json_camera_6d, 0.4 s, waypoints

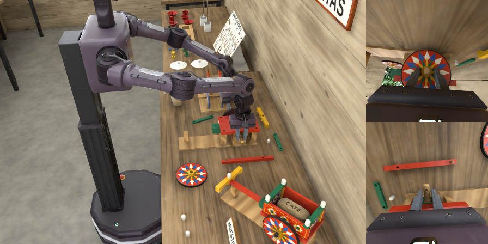R 268 70 1609, 6 78 62, -100 8 -1, 22. L 259 -32 1744, 8 96 -27, 100 -7 2, 38. Base. Camera 1153, -5 -78 -62
{"right": {"position": [0.268, 0.070, 1.609], "rotation": [0.060, 0.617, -0.785, -0.997, 0.081, -0.013], "gripper": 0.022}, "left": {"position": [0.259, -0.032, 1.744], "rotation": [0.000, 0.269, 0.963, 0.997, -0.075, 0.020], "gripper": 0.038}, "base": [0.000, 0.000, 0.000]}

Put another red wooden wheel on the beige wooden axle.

{"right": {"position": [0.268, 0.066, 1.606], "rotation": [0.064, 0.616, -0.785, -0.996, 0.084, -0.015], "gripper": 0.029}, "left": {"position": [0.258, -0.037, 1.747], "rotation": [0.000, 0.270, 0.963, 0.997, -0.075, 0.021], "gripper": 0.042}, "base": [0.000, 0.000, 0.000]}
